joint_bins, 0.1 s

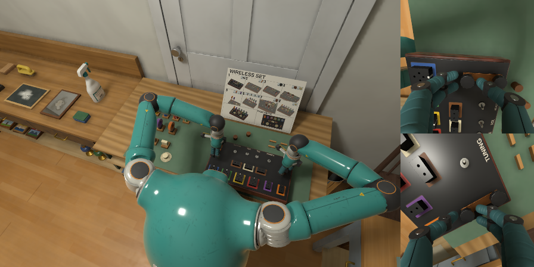R joints 86 82 -82 124 -90 74 -92, 377 -273 105, -1 0 -100, 88 -47 -1, 31, tips 0 -25 145, 12 23 146, -12 24 146. L joints 98 47 -86 116 -90 76 90, 375 62 105, -1 0 -100, 100 2 -1, 32, tips 0 25 146, 12 -24 147, -12 -23 146. Torso joints 471. Base. Camera -171 -143 1118, 50 27 -82, 36 -93 -8

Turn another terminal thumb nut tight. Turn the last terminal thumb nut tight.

127 127 127 128 127 128 88 64 128 128 128 128 128 128 128 128 128 128 128 126 128 128 126 168 64 128 128 128 128 128 128 128 128 128 129 128 128 128
